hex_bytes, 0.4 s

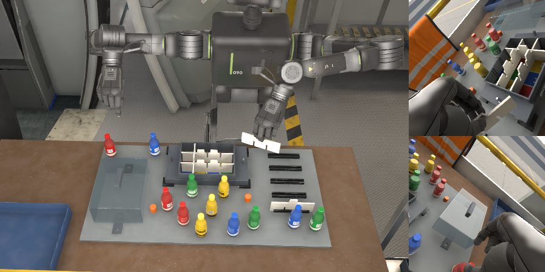R -267 873 946, 0 100 -6, -3 -6 -100, 20, tips 15 23 125, 15 71 125, 6 44 75, -10 40 66, -22 39 60. L 184 947 897, -3 100 -2, 54 3 84, 0, tips 15 -39 124, 21 -55 125, 5 -52 123, -10 -40 66, -22 -39 59. Base. Camera 1087, 0 73 69, 100 0 0

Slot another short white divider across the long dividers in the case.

800800800800800800CB68008008008008008008008008008008008008008008009546987C07C8853BA7FFF800800800800800800800800800800800800800800800800800800
